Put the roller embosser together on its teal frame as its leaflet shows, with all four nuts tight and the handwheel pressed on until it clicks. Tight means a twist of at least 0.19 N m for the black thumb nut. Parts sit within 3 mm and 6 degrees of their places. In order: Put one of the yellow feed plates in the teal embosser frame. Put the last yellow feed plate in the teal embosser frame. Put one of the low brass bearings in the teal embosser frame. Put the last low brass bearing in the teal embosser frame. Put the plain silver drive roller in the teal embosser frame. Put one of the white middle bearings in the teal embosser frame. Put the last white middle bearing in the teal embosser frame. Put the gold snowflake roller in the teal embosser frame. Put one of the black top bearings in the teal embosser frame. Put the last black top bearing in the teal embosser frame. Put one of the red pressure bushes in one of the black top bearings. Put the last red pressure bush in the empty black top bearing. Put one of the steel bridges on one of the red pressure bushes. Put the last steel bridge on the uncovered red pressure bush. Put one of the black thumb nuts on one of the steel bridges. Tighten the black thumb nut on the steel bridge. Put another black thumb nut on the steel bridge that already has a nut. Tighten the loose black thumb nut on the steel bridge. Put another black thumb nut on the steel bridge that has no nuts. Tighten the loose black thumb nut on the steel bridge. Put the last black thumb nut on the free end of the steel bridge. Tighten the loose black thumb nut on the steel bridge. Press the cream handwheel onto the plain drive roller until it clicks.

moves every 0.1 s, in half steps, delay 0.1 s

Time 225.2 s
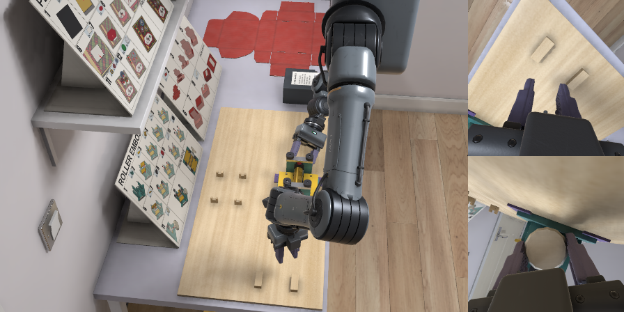C545 R541862600464542417586550488054e596768646 L525848502500600500407500463032e543732441

R499500489
hold
hold
R500500497
R499500504
R501500508
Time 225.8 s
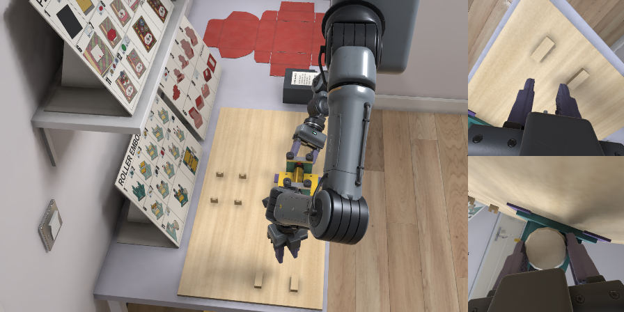C545 R541862599464542417586550488054e597768646 L525848502500600500407500463032e543732441

hold
R501500506
hold
hold
R500500500
R498500496
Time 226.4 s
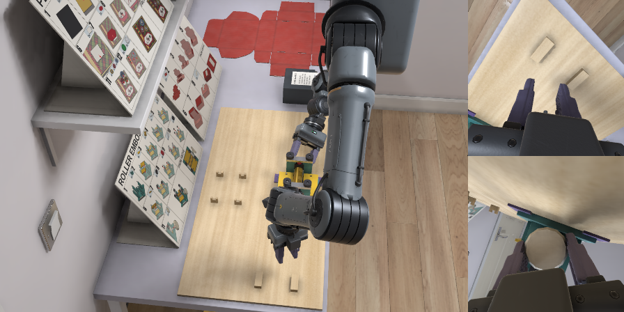C545 R541862600464542417586550488054e596767646 L525848502500600500407500463032e543732441

hold
hold
hold
R500500497500500500516
hold
hold
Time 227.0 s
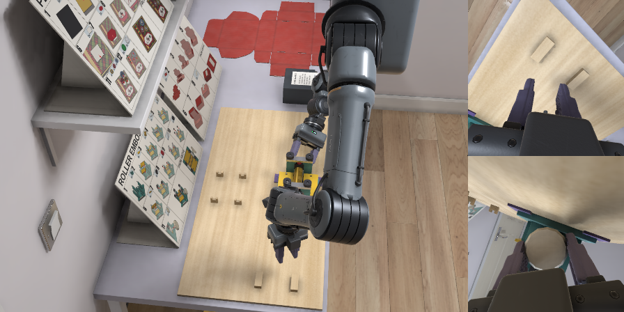C545 R541862600464542417586550488055e597768646 L525848502500600500407500463032e543732441

hold
hold
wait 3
R507492519
R518480541e527486527
R528470563e540478546
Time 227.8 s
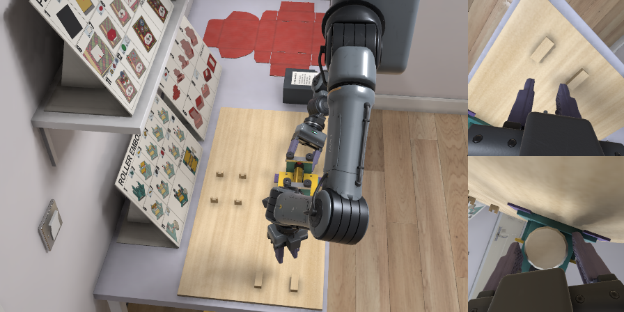C545 R541862601464542417586550488070e597767647 L524848502499600500407499463032e543732441

R532464574e543470557
R530464570e534470552
R525470557e525472545
R518478541e518478538
R511486527e512484526
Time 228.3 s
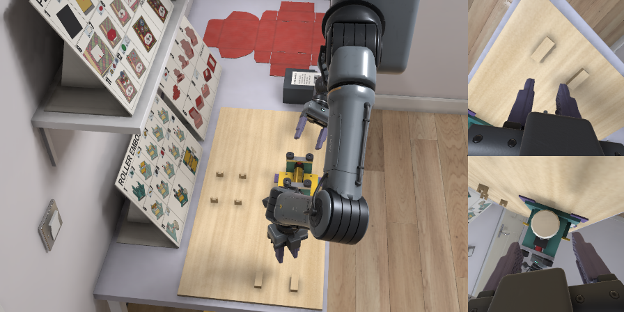C545 R549853619464543417586550488070e607760660 L525848502500600500407500463032e543732441

R505492512
R503498503
R500500500
hold
hold
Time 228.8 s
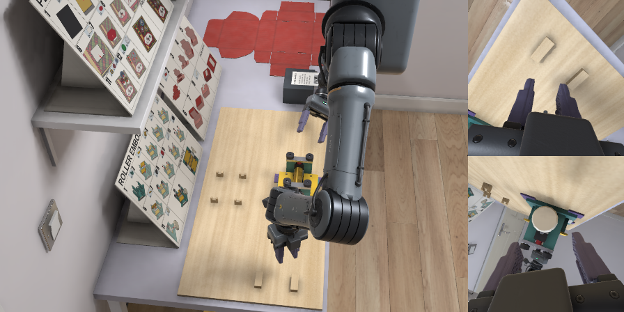C545 R551851622464542417586550488070e609758663 L525848502500600500407500463032e543732441

hold
hold
hold
hold
hold
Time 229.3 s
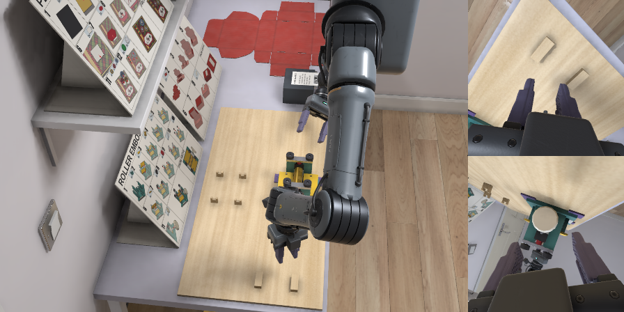C545 R551851623464542417586550488070e609758663 L525848502500600500407500463032e543732441

hold
hold
hold
hold
hold
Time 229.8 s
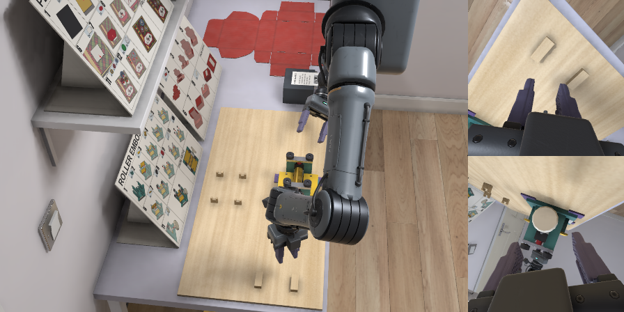C545 R551851623464542417586550488070e609758663 L525848502500600500407500463032e543732441

done
